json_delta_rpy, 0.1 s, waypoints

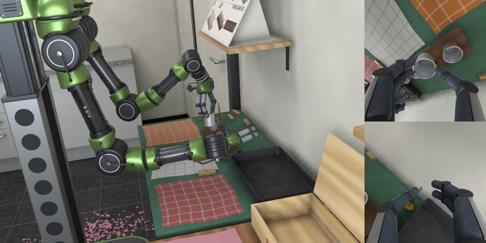R 672 -157 103, 90 44 -1, 35 -71 61, 26, tips 0 -22 145, 12 21 147, -12 21 147. L 560 68 126, 0 -26 -96, 68 71 -19, 39, tips 0 28 145, 12 -27 146, -12 -28 146. Base. Camera 260 -1405 695, 12 92 -37, 98 -16 -10

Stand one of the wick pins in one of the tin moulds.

{"right": {"position": {"x": -0.4, "y": -0.1, "z": 0.8}, "rotation": {"roll": -0.6, "pitch": -0.4, "yaw": 0.3}, "thumb": {"thumb_x": 0.0, "thumb_y": -0.3, "thumb_z": 0.1}, "index": {"index_x": 0.0, "index_y": 0.1, "index_z": 0.2}, "middle": {"middle_x": 0.0, "middle_y": 0.4, "middle_z": 0.1}}, "left": {"position": {"x": 18.8, "y": -13.5, "z": -5.6}, "rotation": {"roll": 11.8, "pitch": -0.6, "yaw": -10.1}, "grip": 0.20, "thumb": {"thumb_x": 0.0, "thumb_y": -7.8, "thumb_z": -2.0}, "index": {"index_x": 0.0, "index_y": 5.6, "index_z": -1.2}, "middle": {"middle_x": 0.0, "middle_y": 6.8, "middle_z": -1.0}}, "base": {"forward": -0.6, "left": 0.3, "turn_left": 0.0}}
